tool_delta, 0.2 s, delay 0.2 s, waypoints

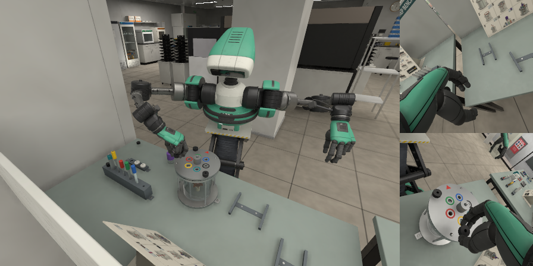R -102 461 611, -1 100 -1, 100 1 -5, 17, tips 14 30 124, 23 62 125, 6 64 126, -10 43 56, -22 42 51. L 502 440 569, -1 100 0, 29 0 96, 46, tips 15 -16 124, 24 -77 125, 6 -77 125, -10 -40 66, -22 -39 60. Base. Camera 703, 0 51 86, 100 1 0

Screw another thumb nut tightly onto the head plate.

R500499505500499499484t500510497i500497499m500493497r501500500l501499501 L501501500500500501499t500500500i500500500r500500500l500500500 B500500500
